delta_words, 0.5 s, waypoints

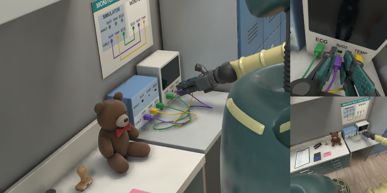R 81 835 1923, -80 41 43, 47 0 88, 18. Base. Camera 905, -4 41 91, 99 10 0

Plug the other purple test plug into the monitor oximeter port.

R left 10 away 8 tipaway 0 close 18 B500500500
